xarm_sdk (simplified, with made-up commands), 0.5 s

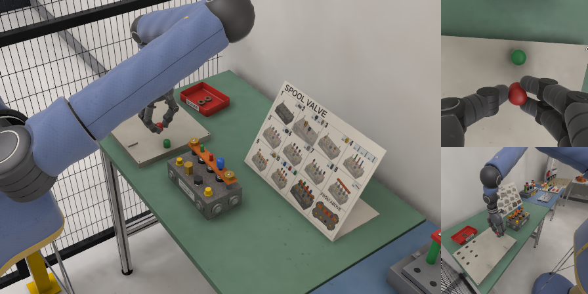R 636 61 66, 1 0 -100, -99 12 -1, 12, tips 0 -17 176, 15 16 177, -15 18 178. Base. Camera -191 -1191 1174, 51 59 -63, 75 -66 0
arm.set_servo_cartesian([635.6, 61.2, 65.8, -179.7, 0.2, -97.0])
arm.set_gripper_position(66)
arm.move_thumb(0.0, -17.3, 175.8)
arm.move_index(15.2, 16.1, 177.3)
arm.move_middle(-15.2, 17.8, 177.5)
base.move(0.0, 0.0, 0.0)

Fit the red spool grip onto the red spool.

arm.set_servo_cartesian([633.3, -8.4, 99.3, -180.2, 0.4, -96.9])
arm.set_gripper_position(0)
arm.move_thumb(0.0, -5.2, 170.9)
arm.move_index(15.2, 7.7, 174.4)
arm.move_middle(-15.2, 8.5, 174.4)
